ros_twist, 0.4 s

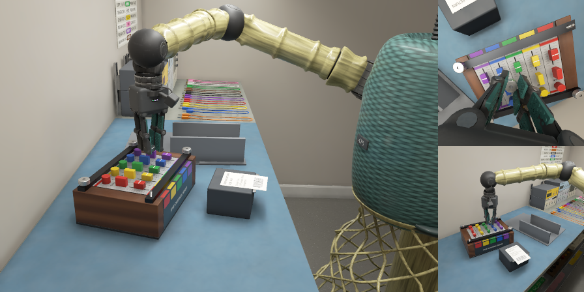R 775 37 161, 0 0 -100, 83 56 0, 20. Base. Camera 708 902 511, -11 -92 -38, -99 10 4

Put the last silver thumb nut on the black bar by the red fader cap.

twist: {linear: {x: -0.012, y: 0.174, z: -0.001}, angular: {x: -0.02, y: 0.00, z: 1.18}}
gripper: {position: 0.000}
cmd_vel: {linear: {x: 0.000, y: 0.000}, angular: {z: 0.000}}
